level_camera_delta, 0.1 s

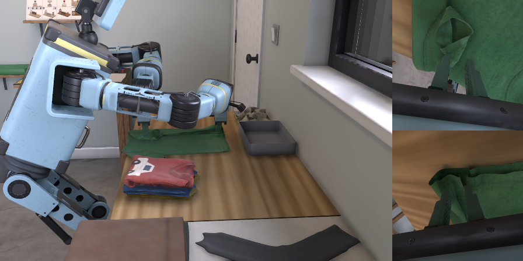R 90 558 1494, -3 88 47, 5 48 -88, 23. L -204 546 1421, -3 93 35, 6 36 -93, 23. Base. Camera 602, 0 36 93, 100 0 0

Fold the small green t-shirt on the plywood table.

R500490505488500499500 L500490505493500499500 B500500500
